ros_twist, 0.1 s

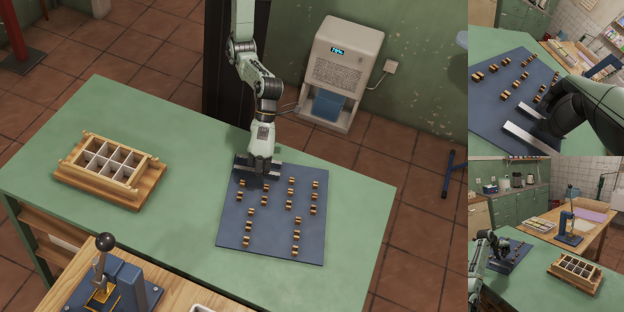R 592 103 65, 0 0 -100, 99 -15 0, 24, tips 19 35 149, 31 78 150, 8 78 150, -13 48 80. Base. Camera 1602 -65 1333, -64 4 -77, -2 100 7

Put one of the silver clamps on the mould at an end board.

twist: {linear: {x: -0.003, y: -0.008, z: -0.055}, angular: {x: 0.00, y: 0.00, z: 0.00}}
gripper: {position: 0.024}
thumb: {thumb_x: 0.000, thumb_y: 0.000, thumb_z: 0.000}
index: {index_x: 0.000, index_y: 0.000, index_z: 0.000}
middle: {middle_x: 0.000, middle_y: 0.000, middle_z: 0.000}
ring: {ring_x: 0.000, ring_y: 0.000, ring_z: 0.000}
cmd_vel: {linear: {x: 0.000, y: 0.000}, angular: {z: 0.00}}
